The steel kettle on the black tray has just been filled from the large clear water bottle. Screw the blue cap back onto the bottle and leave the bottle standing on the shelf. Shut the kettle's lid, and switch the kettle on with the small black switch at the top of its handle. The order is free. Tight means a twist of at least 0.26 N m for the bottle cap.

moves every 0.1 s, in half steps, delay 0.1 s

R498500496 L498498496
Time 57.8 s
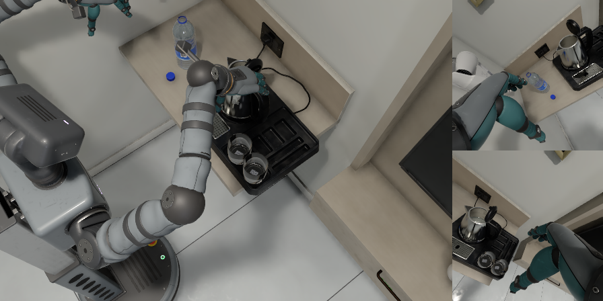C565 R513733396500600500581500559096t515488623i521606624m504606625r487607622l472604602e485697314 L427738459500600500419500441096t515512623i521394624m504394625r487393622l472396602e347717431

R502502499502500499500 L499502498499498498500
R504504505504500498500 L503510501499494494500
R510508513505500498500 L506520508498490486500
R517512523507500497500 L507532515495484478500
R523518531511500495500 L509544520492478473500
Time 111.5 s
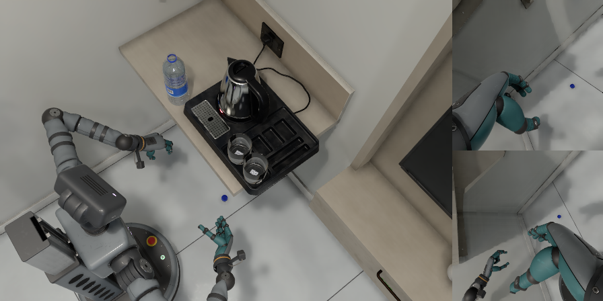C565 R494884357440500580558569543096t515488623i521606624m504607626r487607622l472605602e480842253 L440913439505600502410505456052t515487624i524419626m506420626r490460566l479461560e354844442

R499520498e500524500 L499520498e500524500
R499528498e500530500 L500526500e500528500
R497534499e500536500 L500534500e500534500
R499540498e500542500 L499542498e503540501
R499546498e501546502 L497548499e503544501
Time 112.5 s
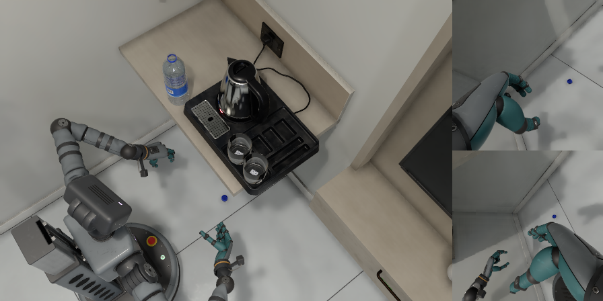C565 R494905357440500580558569543096t515488623i521606624m504607626r487607622l472605602e480862253 L440935439505600502410505456052t515487624i524419626m506420626r490460566l479461560e354864442

R497542499e500542500 L499542498e503542501
R497536499e499540498 L499538498e500540500
R499538498e499542498 L498538501e500542500
R499542498e500544500 L498542501e500544500
R500544500e500546500 L500544500e503544501
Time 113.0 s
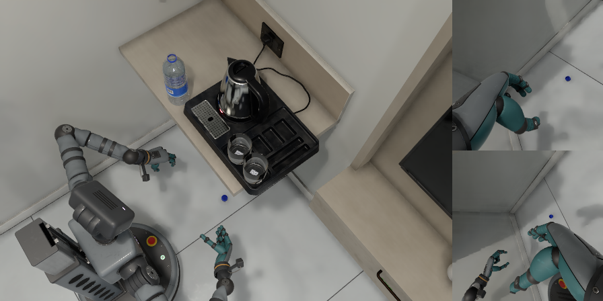C565 R494917357440500580558569543096t515488623i521606624m504607626r487607622l472605602e480874253 L440947438505600502411505456052t515487624i524419626m506420626r490460566l479461560e354875442

R500544500e500546500 L500544500e503542501
R499546498e500546500 L500544500e503542501
R499542498e500542500 L499542498e500544500
R498540501e500542500 L499542498e500542500
R498540501e500542500 L497540499e500540500
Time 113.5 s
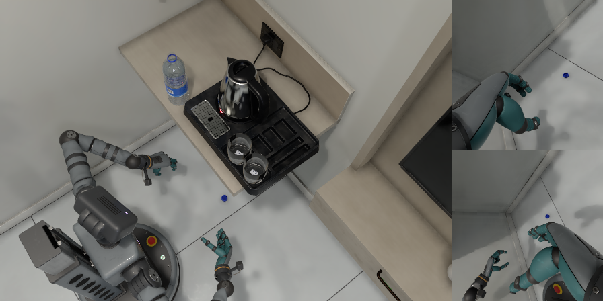C565 R494930357440500580558569543096t515488623i521606624m504607626r487607622l472605602e480886253 L440959438505600502410505456052t515487624i524419626m506420626r490460566l479461560e354888442

R499538498e500540500 L500536500e500540500
R499540498e500540500 L500538500e500540500
R499540498e500540500 L498540501e501540502
R500540500e500542500 L500540500e503540501
R500542500e500542500 L500542500e503540501
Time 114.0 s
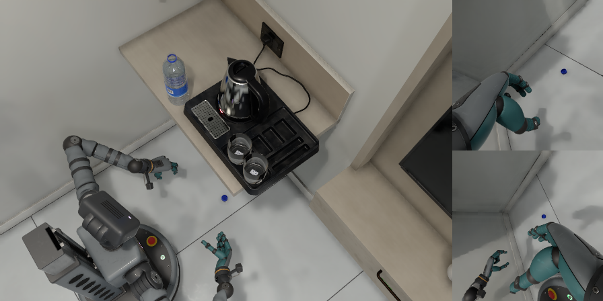C565 R494941357440500580558569543096t515488623i521606624m504607626r487607622l472605602e480897253 L440970439505600502411505456052t515487624i524419626m506420626r490460566l479461560e354899442

R497538499e500540500 L499538498e500538500
R497536499e499540498 L499538498e500540500
R499540498e500542500 L498542501e500544500
R500544500e500544500 L498542501e500542500
R500542500e500544500 L500542500e503540501
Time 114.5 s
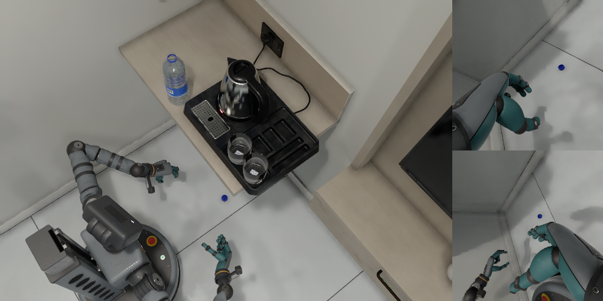C565 R494953357440500580558569543096t515488623i521606624m504607626r487607622l472605602e480909253 L440982439505600502411505456052t515487624i524419626m506420626r490460566l479461560e354911442

R500538500e500542500 L500540500e500542500
R499540498e500540500 L500540500e500542500
R497542499e500540500 L499540498e500540500
R500540500e500540500 L500538500e500538500
R500536500e500538500 L500536500e500538500
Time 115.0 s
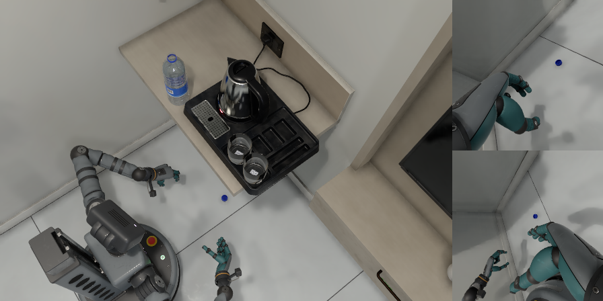C565 R494964357440500580558569543096t515488623i521606624m504607626r487607622l472605602e480921253 L440993438505600502410505456052t515487624i524419626m506420626r490460566l479461560e354922442

R499530498e499536498 L500532500e500536500
R497524499e497532497 L499524498e497536497
R500518500e499522498 L500516500e497526499
R500510500e500512500 L498512501e500512500
R500504500
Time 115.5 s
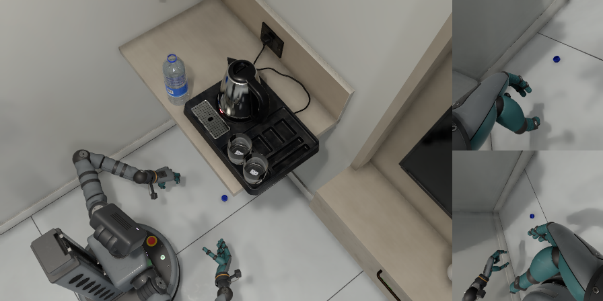C565 R494971357440500580558569543096t515488623i521606624m504607626r487607622l472605602e480929253 L440999438505600502411505456052t515487624i524419626m506420626r490460566l479461560e354932441

hold
hold
hold
hold
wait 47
L510504498
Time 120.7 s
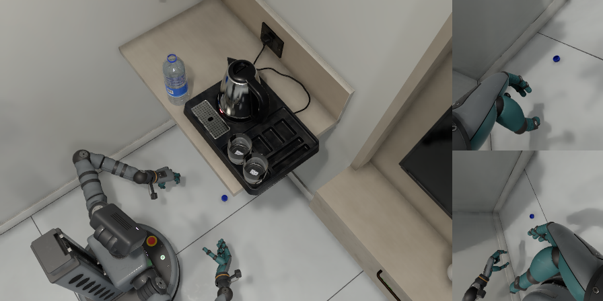C565 R494971357440500580558569543096t515488623i521606624m504607626r487607622l472605602e480930253 L440999439505600502411505456052t515487624i524419626m506420626r490460566l479461560e354932441

L523510498
L543518498
L562524496501502502500
L577532496499502503500
L590536494
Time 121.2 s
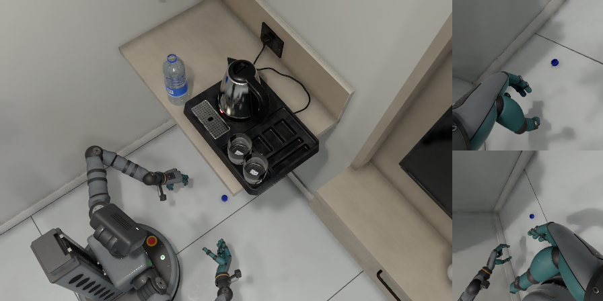C565 R494971357440500580558569543096t515488623i521606624m504607626r487607622l472605602e480930253 L452999438503600502410504456052t515487624i524419626m506420626r490460566l479461560e367932446

L595538492500502500500e614512505
L595540492499502503500
L594538495
L594538495500502500500
L592540495500502500500
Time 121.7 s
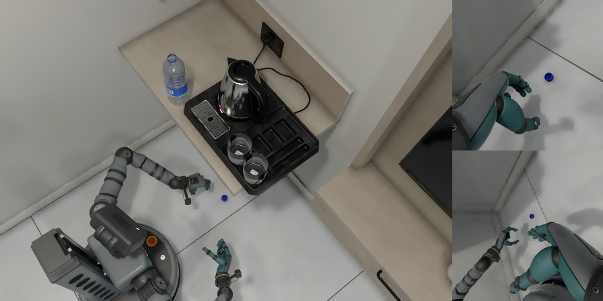C565 R494971357440500580558569543096t515488623i521606624m504607626r487607622l472605602e480930253 L476999436501600501410501457052t515487624i524419626m506420626r490460566l479461560e397935446

L588540495500502500500e592528460
L580540497
L570540499
L552536498500500500500
L538532500
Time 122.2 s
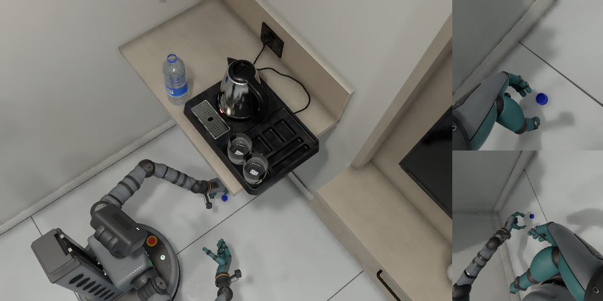C565 R494971357440500580558569543096t515488623i521606624m504607626r487607622l472605602e479930253 L500999434500600500409500459052t515487624i524419626m506420626r490460566l479461560e420944435

L525524502
L513514500
L505504502
L501500502
hold
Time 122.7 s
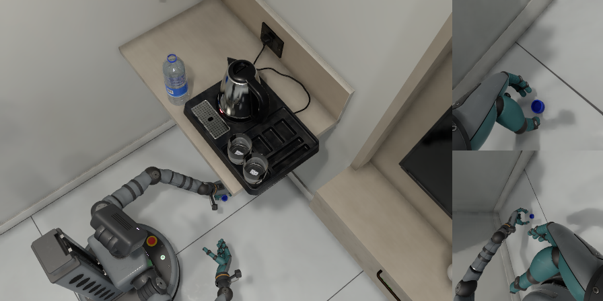C565 R494971357440500580558569543096t515488623i521606624m504607626r487607622l472605602e479930253 L505999434500600500409500459052t515487624i524419626m506420626r490460566l479461560e426949429

hold
hold
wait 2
L501498502
hold
hold
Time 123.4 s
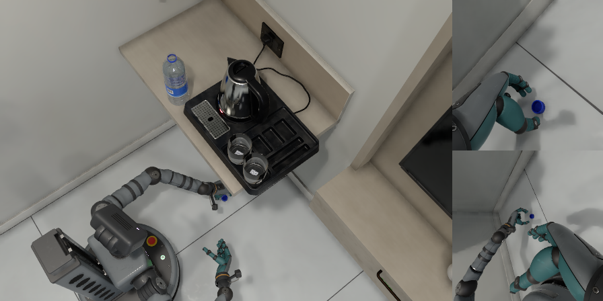C565 R494971357440499580558569543096t515488623i521606624m504607626r487607622l472605602e479930253 L505999435500600500409500459052t515487624i524419626m506420626r490460566l479461560e426949429

hold
L498500501
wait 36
Ri501500500r500487501l500496502
Ri502500500m501500500r500460494l502475507
Rm502500500r502438468l506444494
Rr503447450l507439466
Rr502473452l505460454
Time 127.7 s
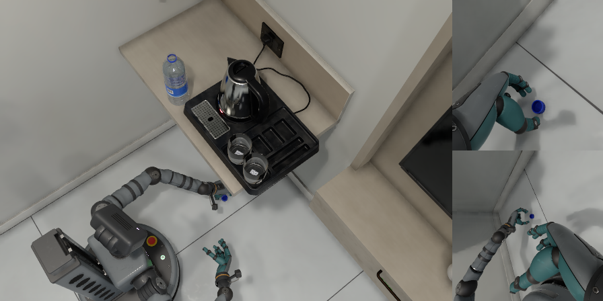C565 R494971357440499580558569543096t515487623i523606624m505607626r487567615l474578609e480930253 L505999435500600500409500459052t515487624i524419626m506420626r490460566l479461560e426949429

Rr501495473l502488466
Rl500501484
Rr500501497l500501495
Rr500500499l500501497
Rr500500499l500500498
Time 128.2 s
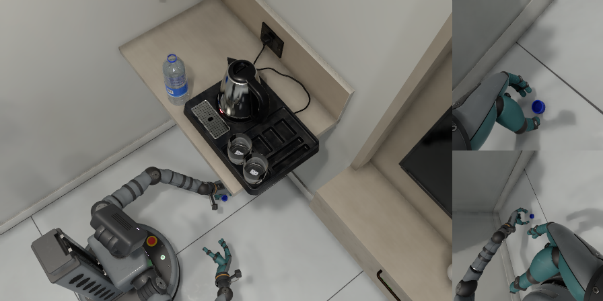C565 R494971357440499580558569543096t515488623i523606624m506607626r490540567l479539562e479930253 L505999435500600500409500459052t515487624i524419626m506420626r490460566l479461560e426949429

hold
L500502500t500499500i500501500m500501500
L500506500t500495500i500502500m500503499r500500499
L500516500t500498500m500503500r500501500
L500528500t500497500m500502500
L499534503t500493499i500504499m500504499r500500499l500499499
